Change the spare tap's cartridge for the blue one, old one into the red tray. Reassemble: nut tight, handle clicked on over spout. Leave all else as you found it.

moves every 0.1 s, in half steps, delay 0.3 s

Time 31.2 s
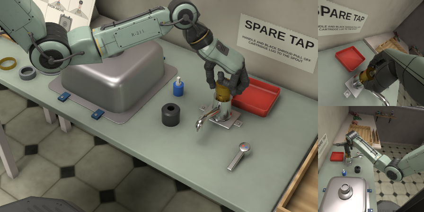C544 R543716493500600500596500474040t519525648i531585650m508585650r486549575e429669475

R499498498500444500500
R500498500500440500500t502518496r500501497
R500498500502440499500
R500498500503438501500
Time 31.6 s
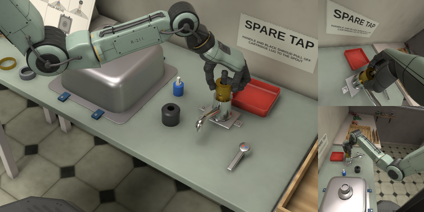C544 R542715493500600499600500505040t519525649i531584650m509585650r486550571e429670472

R500498500501438502500r500501499
R502498499500438500500
R502500499500436500500
R500498500501432502500
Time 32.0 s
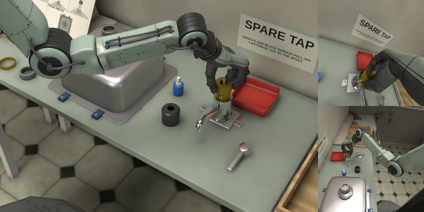C544 R542715493500600499584500555040t519525649i531584650m509585650r486551568e435668467

R500498500501428502500
R500498500501432502500
R499498498501438502500
R500498500501440502500
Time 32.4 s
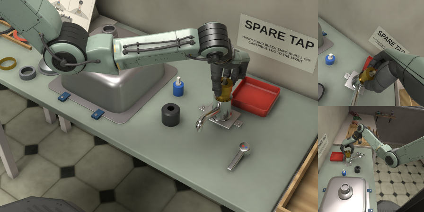C544 R543715493500600499546500589040t519525649i531584650m509585650r486552568e447660464

R500498500501444502500
R500496500500452500500
R500498500500462500500
R498498501500478500500
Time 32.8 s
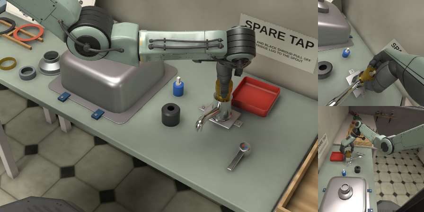C544 R543715493500600500502500600040t519525649i531584650m509585650r486552568e462647463

Rt503518496m499491498
hold
hold
R500478500
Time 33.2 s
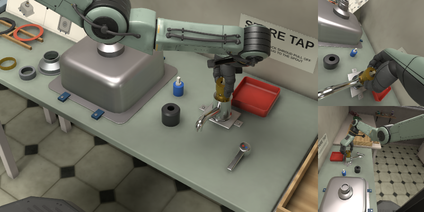C544 R543715493500600500483500599040t519525649i531584650m508585650r486552568e469639464

R501454502
R501432506500502500500
R496426518500508500500
R491462552500516500500
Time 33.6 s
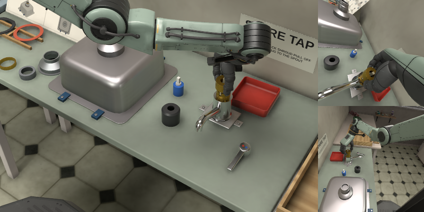C544 R543710493500600500483500599040t520525649i531584650m508584650r486552568e467641464

R487510585499524503500
R487546597499528503500
R488562590500530500500
R488576578501530497500
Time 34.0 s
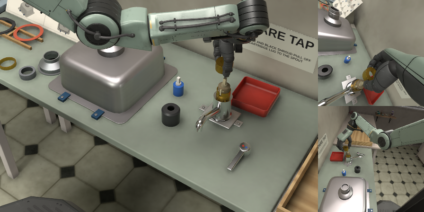C544 R541702504500600500495500600040t520525649i531584650m508584650r486552568e462646469

R489584566501530497500
R491594552502530499500
R494600541501528497500
R496598527501524497500
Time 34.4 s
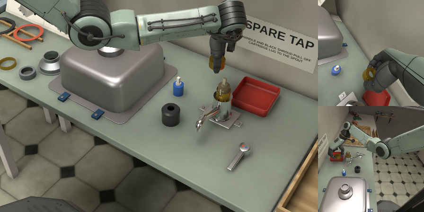C544 R539718521499600499517501599040t520525649i531584650m508584650r486552568e455653476

R497584513501520497500
R499558503
R502534499501504497500
R502516499
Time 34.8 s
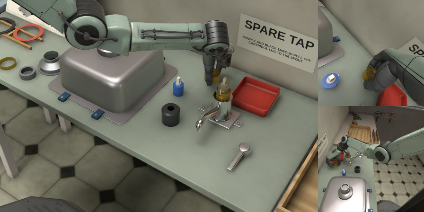C544 R538738528499600500535501594040t520525649i531584650m508584650r486552568e453654479

hold
Rt500519496
hold
Rt500514497i499493498m500494498
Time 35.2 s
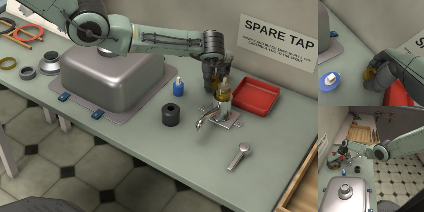C544 R538742528500600500537500593040t521525649i531584650m508584650r486552568e454653480

R497506499t500505499i500498499m500498499
R497502499t500499500i500501500m500501500
hold
Rt500499500i500501500m500501500
Rt500499500i500501500m500501500
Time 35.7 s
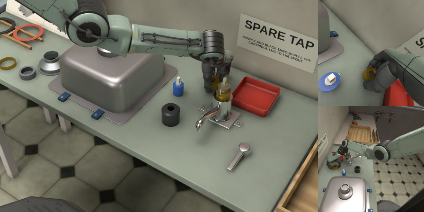C544 R538742528500600500537500593041t521524648i531584650m508584650r486552568e454653480

R499502498t500497500i500503500m500503500
Rt500493500i500508500m500509500r500499503
R499498498t499490500i499512500m500513500r500498507
R499476498t499491500i499512500m500512500r500497508
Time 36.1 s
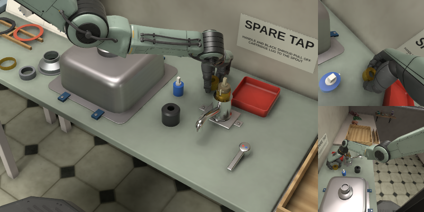C544 R538742528500600500536500593044t521522648i531586650m508586650r486552568e453654480

R502452499500502500500t499497500i500504500r500498507
R503444492500516500500t500502500i500499500m500499500r500499505
R501450484500530500500t500504500i500497500m500496500
R502452479500540500500
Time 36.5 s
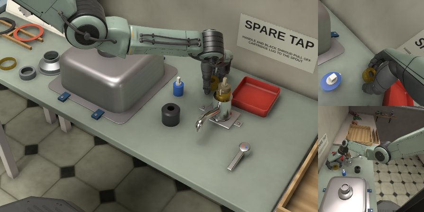C544 R538740528500600500536500593065t520514649i531597650m508598650r486549574e452655479

R506448468501550502500r500500501
R506446454498558501500
R507446444498564501500
R508446442500568500500
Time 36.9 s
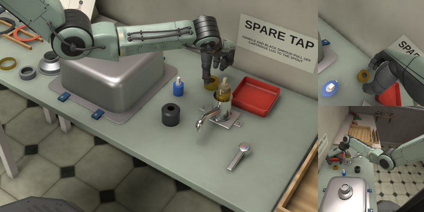C544 R538727524500600500558500581061t520516648i531596650m508596650r486548579e440664476

R509448439500568500500
R510452436498568501500
R511458434498568501500
R511466434498566501500
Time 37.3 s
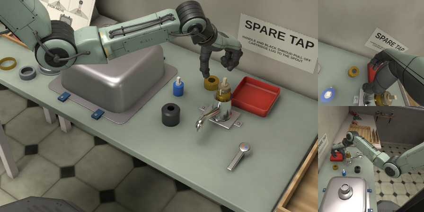C544 R540716513500600501587500550060t520516649i531596650m508596650r486548580e433668475

R509496444496556500500
R508528458496542500500
R502544479498524501500
R502544495
